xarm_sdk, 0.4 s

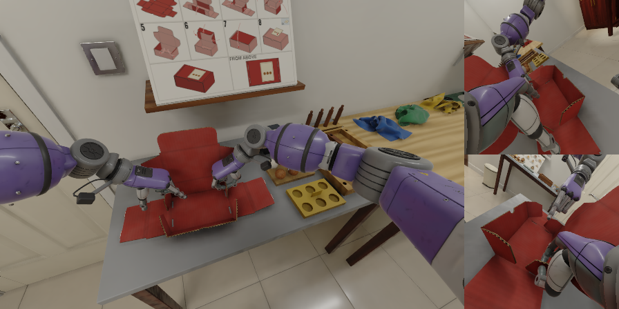R 533 -95 37, 2 1 -100, 7 100 1, 0, tips 18 37 105, 20 51 107, 7 46 62, -10 43 55. L 497 90 83, 0 -8 -100, -1 100 -8, 70, tips 16 12 123, 15 -102 125, 6 -44 74, -10 -40 66. Base. Head -15 42. Camera 161 -22 530, 72 -19 -67, -26 -97 0
right.set_servo_cartesian([532.8, -95.4, 36.5, 179.3, 0.9, 176.2])
right.set_gripper_position(0)
right.move_thumb(17.9, 36.5, 105.2)
right.move_index(19.7, 50.6, 107.1)
right.move_middle(6.6, 45.8, 61.8)
right.move_ring(-10.0, 43.4, 54.6)
left.set_servo_cartesian([497.0, 90.1, 83.5, -175.4, -0.2, -179.2])
left.set_gripper_position(619)
left.move_thumb(16.4, 12.1, 123.0)
left.move_index(14.6, -102.3, 124.8)
left.move_middle(6.1, -43.5, 74.1)
left.move_ring(-9.7, -40.0, 66.1)
base.move(0.0, 0.0, 0.0)
head.move(-15.0, 41.9)

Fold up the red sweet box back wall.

right.set_servo_cartesian([533.9, -98.2, 21.5, 179.9, -0.1, 176.1])
right.move_thumb(19.6, 53.1, 96.8)
right.move_index(22.4, 34.7, 96.9)
right.move_middle(6.6, 45.5, 62.3)
right.move_ring(-10.0, 43.7, 55.2)
left.set_servo_cartesian([494.3, 105.4, 101.0, -168.8, -0.5, -179.3])
left.set_gripper_position(628)
left.move_thumb(15.9, 12.0, 123.0)
left.move_index(15.0, -105.0, 123.7)
left.move_middle(6.1, -43.5, 74.2)
left.move_ring(-9.7, -39.9, 65.4)
